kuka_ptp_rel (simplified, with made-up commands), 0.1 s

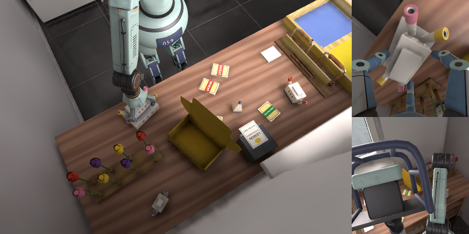R joints 40 35 113 9 27 -64, 320 -300 90, -2 -1 -100, 96 27 -2, 98, tips 0 -57 147, 50 29 146, -50 29 147. Torso joints 278. Base. Camera 758 -336 1007, -32 15 -93, 50 86 -3

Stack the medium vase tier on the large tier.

PTP_REL {A1 0.16, A2 -1.96, A3 0.11, A4 -0.45, A5 1.84, A6 0.37}
GRIP(98.0)
